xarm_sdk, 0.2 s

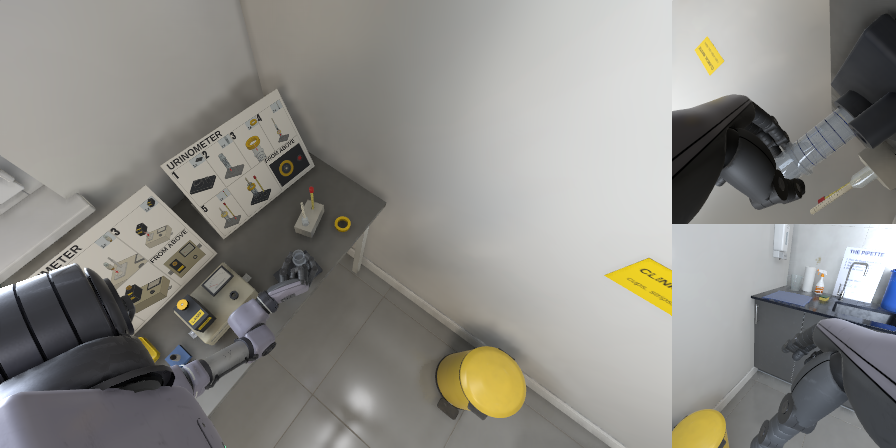R 250 -359 257, 54 1 -84, 31 -93 19, 96, tips 15 -12 123, 26 105 124, 5 106 125, -16 106 122, -40 102 103. L 328 349 117, 76 65 4, -66 75 6, 30, tips 16 -18 124, 22 -64 125, 5 -64 124, -12 -43 56, -28 -40 50. Base. Head 49 64. Camera 200 47 966, 29 34 -90, 76 -65 0
right.set_servo_cartesian([249.7, -358.6, 257.1, 167.5, -30.1, 25.0])
right.set_gripper_position(850)
right.move_thumb(15.0, -12.0, 123.1)
right.move_index(25.9, 105.4, 124.4)
right.move_middle(5.0, 106.3, 125.3)
right.move_ring(-16.1, 106.2, 121.7)
right.move_little(-39.7, 102.0, 103.2)
left.set_servo_cartesian([327.8, 348.5, 117.0, 56.3, 86.2, 97.3])
left.set_gripper_position(269)
left.move_thumb(15.8, -18.3, 124.4)
left.move_index(22.0, -63.8, 125.2)
left.move_middle(5.0, -63.6, 124.4)
left.move_ring(-11.8, -43.3, 55.6)
left.move_little(-27.7, -40.1, 50.5)
base.move(0.0, 0.0, 0.0)
head.move(49.3, 63.7)

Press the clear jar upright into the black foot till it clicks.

right.set_servo_cartesian([250.0, -358.8, 257.2, 167.5, -30.1, 25.0])
left.set_servo_cartesian([322.9, 343.4, 124.1, 56.4, 86.1, 97.3])
left.set_gripper_position(354)
left.move_thumb(14.8, -15.6, 123.4)
left.move_index(23.0, -73.5, 125.2)
left.move_middle(5.0, -72.2, 124.4)
left.move_ring(-11.8, -41.3, 60.1)
left.move_little(-27.7, -39.1, 54.0)
base.move(0.0, -0.1, 0.0)
